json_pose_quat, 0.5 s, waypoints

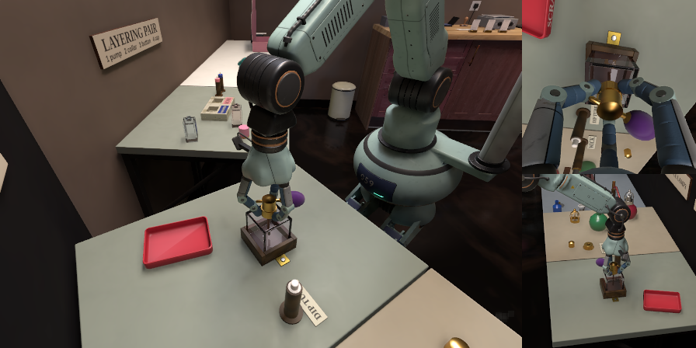R 502 65 104, -1 0 -100, -93 36 0, 26, tips 0 -20 146, 18 11 146, -19 11 146. Base. Camera 717 380 473, -43 -68 -59, -85 53 0
{"arm": {"position": [0.502, 0.065, 0.104], "rotation": [0.002, 0.568, -0.823, -0.001], "gripper": 0.026, "thumb": [0.000, -0.020, 0.146], "index": [0.018, 0.011, 0.146], "middle": [-0.019, 0.011, 0.146]}, "base": [0.000, 0.000, 0.000]}

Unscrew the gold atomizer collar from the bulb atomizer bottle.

{"arm": {"position": [0.503, 0.065, 0.106], "rotation": [0.003, 0.684, -0.730, -0.001], "gripper": 0.011, "thumb": [0.000, -0.012, 0.142], "index": [0.008, 0.004, 0.141], "middle": [-0.007, 0.006, 0.141]}}
